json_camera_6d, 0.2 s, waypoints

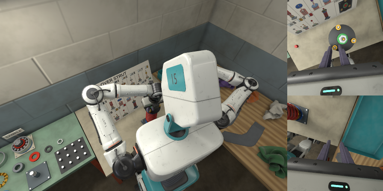R 318 -33 1074, -2 61 80, 70 -56 44, 36. L 44 92 954, -9 46 89, 93 -29 24, 25. Base. Camera 1856, 2 -61 -80
{"right": {"position": [0.318, -0.033, 1.074], "rotation": [-0.715, -0.563, 0.415, 0.699, -0.562, 0.441], "gripper": 0.036}, "left": {"position": [0.044, 0.092, 0.954], "rotation": [-0.362, -0.842, 0.400, 0.928, -0.286, 0.238], "gripper": 0.025}, "base": [0.000, 0.000, 0.000]}

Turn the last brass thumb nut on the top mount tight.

{"right": {"position": [0.318, -0.033, 1.074], "rotation": [-0.715, -0.562, 0.415, 0.699, -0.562, 0.443], "gripper": 0.036}, "left": {"position": [0.045, 0.093, 0.954], "rotation": [-0.602, -0.679, 0.421, 0.797, -0.472, 0.377], "gripper": 0.025}, "base": [0.000, 0.000, 0.000]}
